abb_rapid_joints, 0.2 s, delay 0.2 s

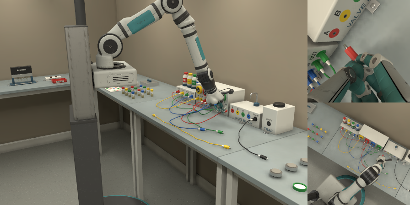R joints 7 51 108 -56 -15 -126, 659 -16 63, 49 16 -86, -87 8 -48, 19, tips 0 30 94, 8 -4 147, -4 -8 131, 6 -12 112, -10 -2 148. Torso joints 767. Base. Camera -125 -1477 578, 25 93 -27, 96 -27 -3
MoveAbsJ [6.7,51.2,108.4,-56.3,-14.9,-125.7], vmax, fine, tool0;
g_MoveTo 19.0;
Set_thumb [0.0,29.8,93.9];
Set_index [7.5,-4.3,146.6];
Set_middle [-4.3,-8.0,130.9];
Set_ring [6.2,-12.1,112.4];
Set_little [-10.5,-2.1,148.3];
Set_torso [766.9];
Set_base [0.0,0.0,0.0];

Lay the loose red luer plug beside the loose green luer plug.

MoveAbsJ [7.3,54.7,105.4,-51.1,-20.9,-138.7], vmax, fine, tool0;
g_MoveTo 22.9;
Set_thumb [0.0,28.1,98.4];
Set_index [3.2,-3.0,144.1];
Set_middle [-8.0,-11.0,126.5];
Set_ring [9.3,-13.8,106.5];
Set_little [-5.5,-2.3,146.0];
